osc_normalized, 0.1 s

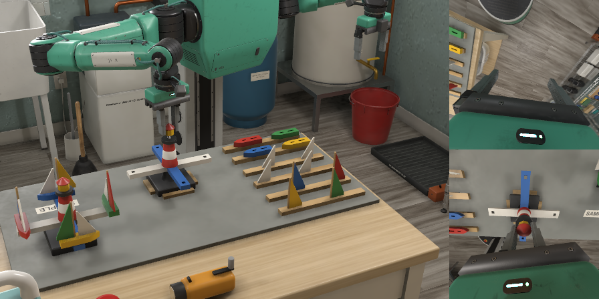R 419 -481 1028, 1 0 -100, -3 -100 0, 30. L 470 261 1095, 0 1 -100, 0 100 1, 110. Base. Camera 1748 -1349 1833, -68 55 -48, 62 78 1

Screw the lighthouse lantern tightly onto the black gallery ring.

[-0.001, 0.000, -0.016, 0.000, 0.000, 0.000, 1.00, -0.002, 0.001, 0.001, 0.000, 0.000, 0.000, -1.00, 0.000, 0.000, 0.000]
